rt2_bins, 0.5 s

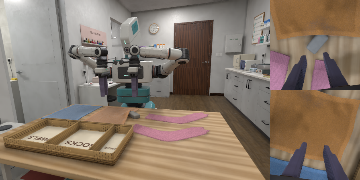R 422 -109 931, 0 0 -100, 100 0 0, 40. L 424 91 931, 0 -1 -100, -100 0 0, 40. Base. Camera 1335 280 1137, -96 -20 -19, -20 98 -3

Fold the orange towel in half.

0 99 82 83 128 127 107 175 113 69 82 111 128 107 175 128 128 128
